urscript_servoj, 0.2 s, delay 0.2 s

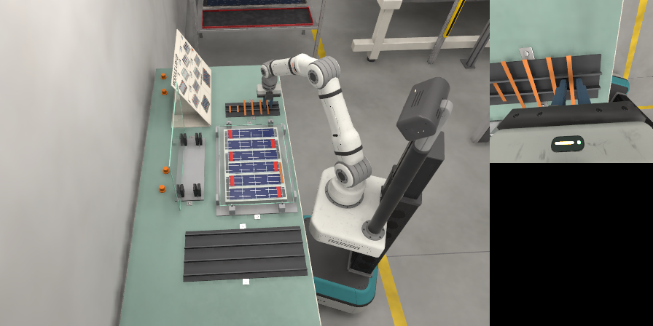R joints 39 34 93 0 53 30, 504 -365 22, 0 0 -100, -94 -35 0, 18. Torso joints 425. Base. Camera 203 972 1322, 18 -58 -79, -95 -30 0
servoj([0.6876, 0.5999, 1.6239, -0.0017, 0.9163, 0.5224])
rq_move(213)
set_torso([0.425])
set_base([0.000, 0.000, 0.0000])

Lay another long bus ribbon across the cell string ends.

rq_move(239)
